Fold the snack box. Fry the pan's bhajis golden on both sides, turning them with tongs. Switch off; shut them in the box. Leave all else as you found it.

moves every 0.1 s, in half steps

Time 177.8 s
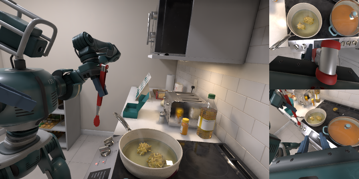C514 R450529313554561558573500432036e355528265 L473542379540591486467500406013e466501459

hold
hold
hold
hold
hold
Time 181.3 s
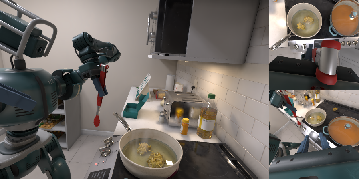C514 R450529313554561558573500432036e355528265 L473542379540591486467500406013e466501459

hold
hold
hold
hold
hold
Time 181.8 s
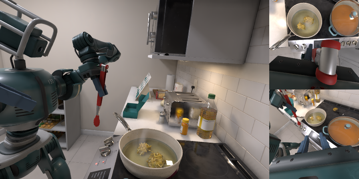C514 R450529313554561558573500432036e355528265 L473542379540591486467500406013e466501459

hold
hold
hold
hold
hold
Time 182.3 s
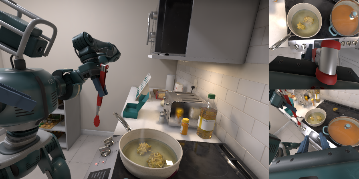C514 R450529313554561558573500432036e355528265 L473542379540591486467500406013e466501459

hold
hold
hold
hold
hold
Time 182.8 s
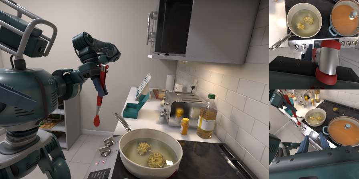C514 R450529313554561558573500432036e355528265 L473542379540591486467500406013e466501459

hold
hold
hold
hold
hold
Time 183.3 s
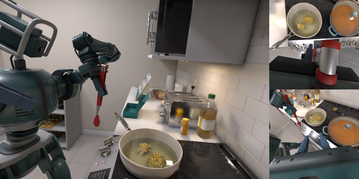C514 R450529313554561558573500432036e355528265 L473542379540591486467500406013e466501459

hold
hold
hold
hold
hold
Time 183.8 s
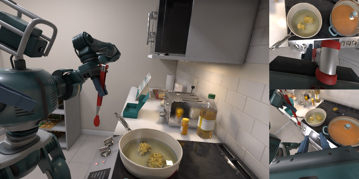C514 R450529313554561558573500432036e355528265 L473542379540591486467500406013e466501459

hold
hold
hold
hold
hold
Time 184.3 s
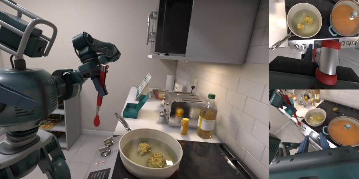C514 R450529313554561558573500432036e355528265 L473542379540591486467500406013e466501459

hold
hold
hold
hold
hold
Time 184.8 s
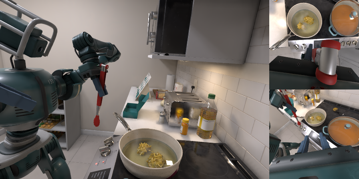C514 R450529313554561558573500432036e355528265 L473542379540591486467500406013e466501459

hold
hold
hold
hold
hold
